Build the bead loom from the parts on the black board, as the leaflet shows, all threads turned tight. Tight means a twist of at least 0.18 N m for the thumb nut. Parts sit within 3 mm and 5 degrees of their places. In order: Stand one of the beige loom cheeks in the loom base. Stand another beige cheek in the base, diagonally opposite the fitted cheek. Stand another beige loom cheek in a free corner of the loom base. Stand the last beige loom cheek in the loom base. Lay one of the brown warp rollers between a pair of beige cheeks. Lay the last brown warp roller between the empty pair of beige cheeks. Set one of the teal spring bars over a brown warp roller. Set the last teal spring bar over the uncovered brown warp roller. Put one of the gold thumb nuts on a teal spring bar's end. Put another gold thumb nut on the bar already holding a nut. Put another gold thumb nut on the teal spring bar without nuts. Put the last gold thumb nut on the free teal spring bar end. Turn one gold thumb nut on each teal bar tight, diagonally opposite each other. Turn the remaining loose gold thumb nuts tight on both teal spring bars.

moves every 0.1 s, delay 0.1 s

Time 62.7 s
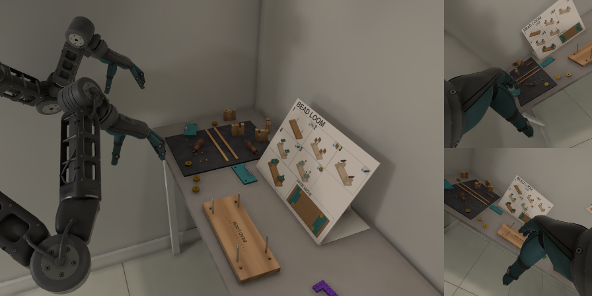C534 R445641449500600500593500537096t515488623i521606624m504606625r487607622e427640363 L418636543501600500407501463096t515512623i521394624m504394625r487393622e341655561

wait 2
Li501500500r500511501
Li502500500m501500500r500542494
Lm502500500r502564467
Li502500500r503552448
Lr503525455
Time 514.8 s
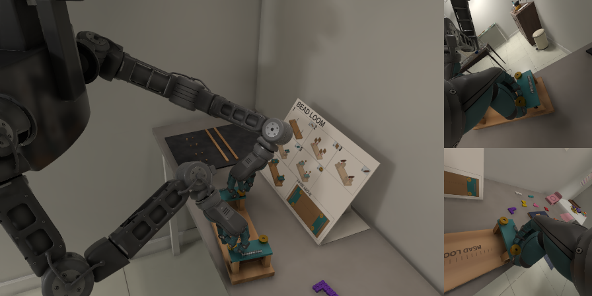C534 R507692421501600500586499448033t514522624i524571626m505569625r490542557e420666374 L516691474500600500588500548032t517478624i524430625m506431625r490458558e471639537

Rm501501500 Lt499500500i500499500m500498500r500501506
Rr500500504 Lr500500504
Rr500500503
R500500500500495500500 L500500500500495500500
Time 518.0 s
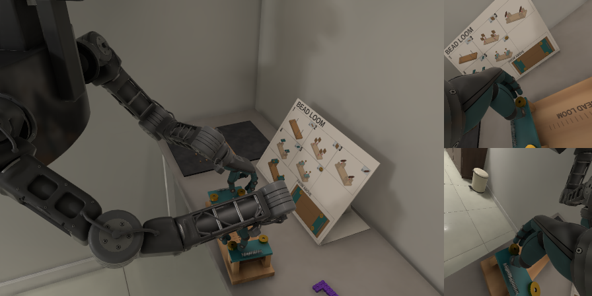C534 R508692422500600500421500562028t515525624i524567626m506568625r490541566e449637375 L516691475500600500407500463029t515475624i524431625m506432625r490460566e443668538

Rt500504500i500499499m500495500 Lt500496500i500505500m500505500
Rt500504500m500495500 Lt500496500i500505500m500505500
Rt500499500m500495500 Lt500499500i499501500m500501500
Rt500501500i499499500m500499500 Lt501493498i499503499m500503498r500500499
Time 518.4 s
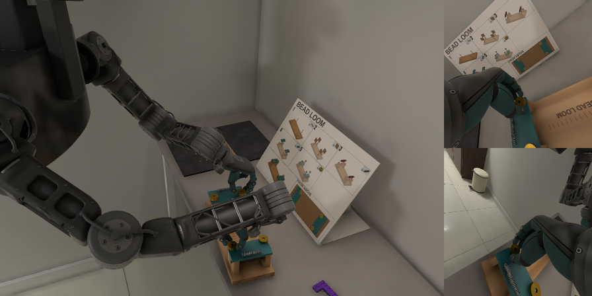C534 R508692421500600500421500562021t515528625i524565625m506563626r490541566e449637375 L516690475500600500407500463021t515472625i524436626m506436626r490460566e443668538

R500500500500506500500t500506498i499496499m500498498r500500499 L500501500500506500500t501487496i499505498m500505497r500500497
R500500500500517500500t501512497i499494498m500496497r500500497 L500501500500517500500t501485496i499507498m500507497
R500501500500530500500i499494499 L500500500499530500500r500500497
R499501500500542500500t502509498r500500497e473514469 L500501500499543500500t501486496i499507498m500507498r500500497e500487542
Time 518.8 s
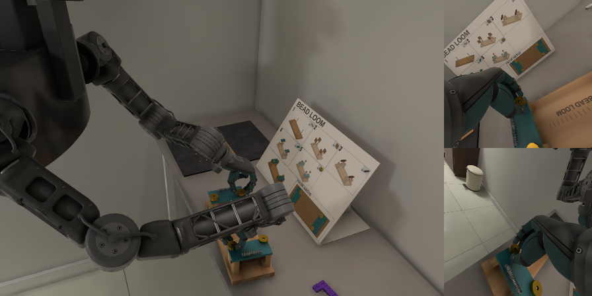C534 R508692421500600500432500574019t514529624i524564625m507562625r490541564e445640370 L516691475500600501402500478019t515470624i524437625m506436625r490460563e442667544

R499500500501550500500i499495499r500500497 L500501500499550501500
R499500500501553500500t502511497m499496499 L500501500500552501500i499506498r500500497
R498501500501553500500t503513497i499494498m499495499r500500497 L500501499499552501500
R498501500501552500500t503514496r500501497 L500501500499553501500r500499497
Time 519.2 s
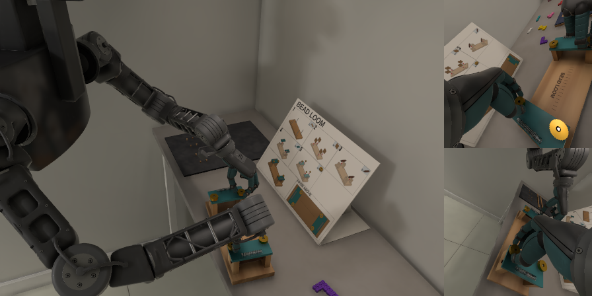C534 R508692421500600499497501600019t513529624i524563625m506561624r490541561e431646356 L516691475500600501412499547018t515471624i524438625m506437625r490460560e444658561

R498501501501551500500t504514496 L500501500499552501500
R498501501501550500500r500501497e470515491 L500501500499551501500
R498501501500550500500t505514496m500495498e473521502 L500501499499550501500t500485496r500499498
R498501502500550500500 L499501499499550501500
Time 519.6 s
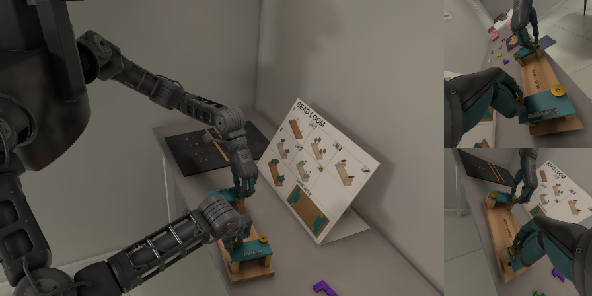C534 R508692420500600500564500577018t513529624i524563625m506561625r490542557e418652352 L516690475500600501466499594019t516471624i524438625m506437625r490459557e452650563

R498501502500551500500i499494498r500501499 L499501499499551501500
R498501502500552499500 L500501499500552501500
R499501502500553499500 L500500499500553501500
R499500502500553500500 L499500499500553501500
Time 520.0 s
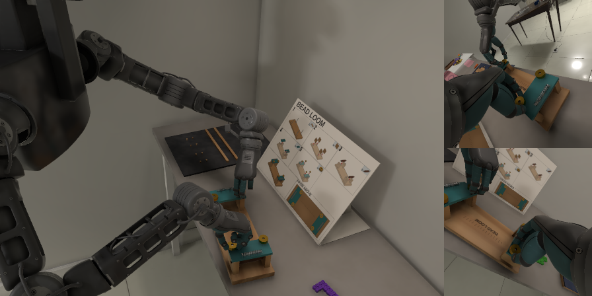C534 R507692420500600500597500523018t513530624i524564625m506562625r490543556e415659357 L516691475500600500529500596019t516471625i524438625m506438625r490458556e460646555

R499500502500548500500 L499500499500548501500
R500500502499538500500 L500500499501539501500
R500500502499525500500 L500500498501526500500t498485496m500505498r500499500
R500500502499512501500 L499500498501513500500
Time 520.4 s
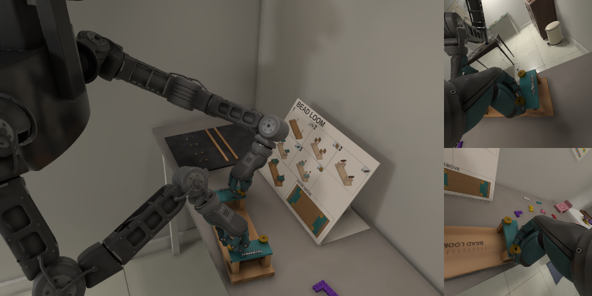C534 R507692420501600500591500458018t514530624i524564625m506562625r490543556e417667373 L516691475500600499582500558019t516471624i524437625m506437625r490458556e469640540

R500500502500504501500 L499500499
hold
hold
Rt503507499i499496499m500497499 Lt499492498i500503499m500503499
